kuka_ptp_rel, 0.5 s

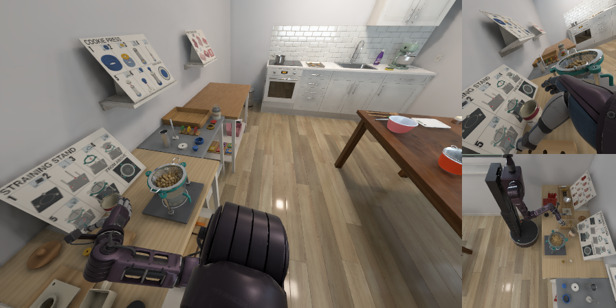R joints 9 4 -10 111 -53 -74 128, 535 -251 996, 92 -13 -37, -14 -99 0, 81, tips 13 -17 100, 17 97 100, 3 97 102, -11 97 98, -24 94 81. Torso joints 743. Base. Head -77 40. Camera 69 -85 1473, 17 -75 -65, -98 -22 0

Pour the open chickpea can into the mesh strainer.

PTP_REL {A1 -1.82, A2 -1.13, A3 -3.14, A4 2.04, A5 -0.89, A6 0.54, A7 -0.54}
